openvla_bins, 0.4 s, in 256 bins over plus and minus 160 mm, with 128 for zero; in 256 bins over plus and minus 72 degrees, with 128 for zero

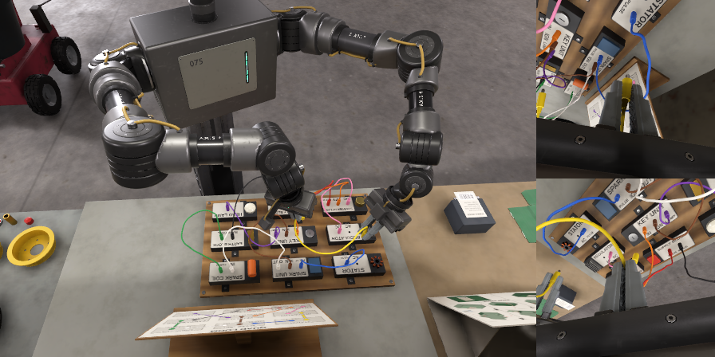R 73 94 831, 21 47 85, -90 -25 37, 2. L 265 149 882, -41 71 57, 46 70 -54, 10. Base. Camera 1032, 0 -62 -79

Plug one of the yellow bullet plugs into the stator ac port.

183 140 129 145 154 162 0 140 164 173 127 131 132 0 128 128 128
